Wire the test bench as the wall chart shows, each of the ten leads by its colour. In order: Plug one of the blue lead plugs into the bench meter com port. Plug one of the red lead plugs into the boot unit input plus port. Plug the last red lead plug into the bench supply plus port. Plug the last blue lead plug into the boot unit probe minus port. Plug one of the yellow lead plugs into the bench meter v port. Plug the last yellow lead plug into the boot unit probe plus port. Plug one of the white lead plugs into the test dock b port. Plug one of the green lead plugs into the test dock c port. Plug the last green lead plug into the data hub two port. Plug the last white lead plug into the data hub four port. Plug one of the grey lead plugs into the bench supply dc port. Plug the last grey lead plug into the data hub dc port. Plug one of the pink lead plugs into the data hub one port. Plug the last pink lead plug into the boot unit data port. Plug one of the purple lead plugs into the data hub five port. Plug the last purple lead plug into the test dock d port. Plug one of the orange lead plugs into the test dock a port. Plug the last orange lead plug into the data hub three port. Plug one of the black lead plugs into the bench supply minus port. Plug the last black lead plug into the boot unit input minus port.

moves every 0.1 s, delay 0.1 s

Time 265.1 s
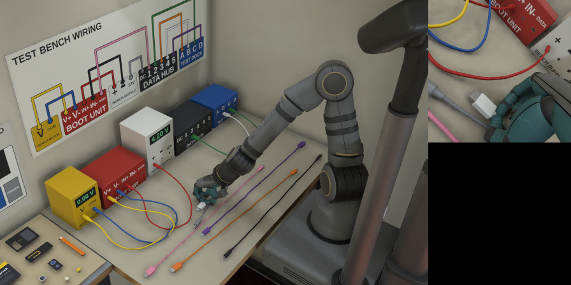C537 R502753505502600493416505553000t515533589i516544590m506537559e578648506

Rt503521485m500500497
hold
R500499500
R500493500m500500498
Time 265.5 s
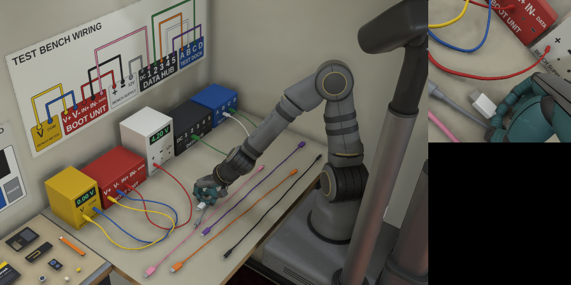C537 R502753505502600493416505553000t515533589i516544590m506537555e578648506

R501485502500502500500
R502474505500504500500
R503468508500506500500t504522484i505480484m500501498e521488467
R505462513500510500500e529494489
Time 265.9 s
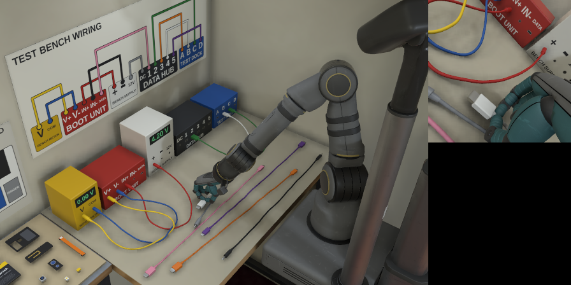C537 R502749506502600493416505555000t515533590i516544590m506537554e580646502

R507456519500515500500e537501511
R510449525500519500500e542506526
R513440533500525501500e543509527
R516434541500531501500e538509520
